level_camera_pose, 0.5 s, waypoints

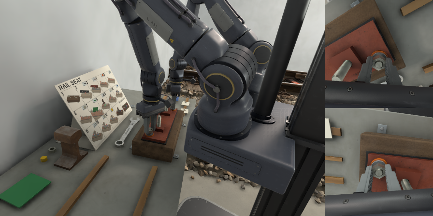R 89 401 928, 0 100 0, -2 0 -100, 23. L -20 401 665, 0 100 0, -72 0 -70, 23. Base. Camera 514, 3 42 91, 100 -8 0
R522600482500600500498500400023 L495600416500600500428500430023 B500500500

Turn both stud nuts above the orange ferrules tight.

R522600482500600500470500405000 L495600416500600499411499454000
